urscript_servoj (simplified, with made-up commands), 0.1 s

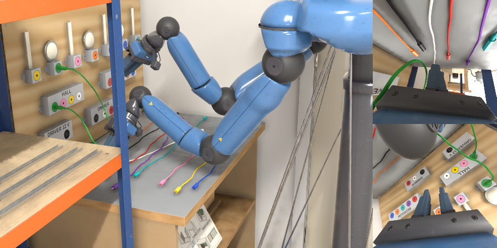R joints -33 50 100 -22 -104 44, 659 64 298, 75 6 -66, 26 89 37, 24. L joints -13 30 90 -46 -104 61, 637 249 66, 28 65 -71, -92 40 0, 0. Torso joints 491. Base. Camera -215 1583 690, 37 -87 -32, -92 -39 -2
right: servoj([-0.5737, 0.8693, 1.7496, -0.3766, -1.8209, 0.7601])
right: rq_move(190)
left: servoj([-0.2214, 0.5220, 1.5648, -0.7988, -1.8105, 1.0718])
left: rq_move(255)
set_torso([0.491])
set_base([0.000, 0.000, 0.0000])

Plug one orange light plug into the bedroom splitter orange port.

right: servoj([-0.5336, 0.8040, 1.8194, -0.4400, -1.8613, 0.7435])
left: servoj([-0.2127, 0.6759, 1.2759, -0.8145, -1.8056, 1.2598])
